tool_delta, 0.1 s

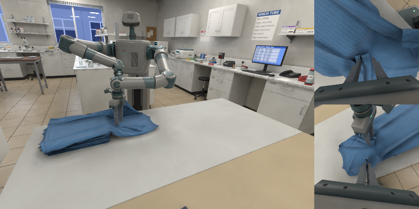R -242 402 1066, 21 87 -45, -96 26 6, 6. L -233 499 888, 0 100 0, 29 0 96, 43. Base. Camera 555, 1 38 92, 100 -4 0

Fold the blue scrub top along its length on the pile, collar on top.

R500500500500500500502 L500500522 B500500500
